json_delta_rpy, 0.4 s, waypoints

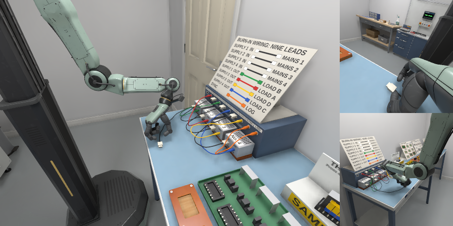R 371 -256 32, 2 -36 -93, -100 -4 -1, 21, tips 22 28 128, 23 84 130, 8 53 89, -14 48 79. Base. Camera 188 -832 547, 32 78 -53, 91 -40 -4

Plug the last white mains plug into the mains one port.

{"arm": {"position": {"x": -6.0, "y": -8.6, "z": -32.6}, "rotation": {"roll": 0.8, "pitch": 0.5, "yaw": 1.8}, "thumb": {"thumb_x": -0.6, "thumb_y": -0.8, "thumb_z": 0.8}, "index": {"index_x": -0.2, "index_y": -0.4, "index_z": -0.1}, "middle": {"middle_x": 0.0, "middle_y": 0.0, "middle_z": -0.4}, "ring": {"ring_x": 0.0, "ring_y": 0.0, "ring_z": -0.3}}}
